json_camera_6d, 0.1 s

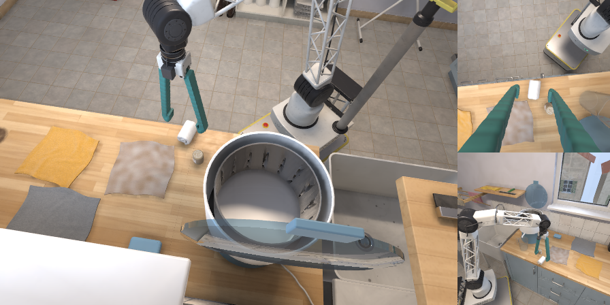R -163 -120 966, -5 47 88, 93 34 -13, 110. Camera 913, 5 -47 -88
{"arm": {"position": [-0.163, -0.120, 0.966], "rotation": [0.356, -0.818, 0.453, 0.933, 0.336, -0.127], "gripper": 0.110}}

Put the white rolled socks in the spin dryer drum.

{"arm": {"position": [-0.163, -0.116, 0.971], "rotation": [0.358, -0.813, 0.460, 0.932, 0.338, -0.127], "gripper": 0.110}}
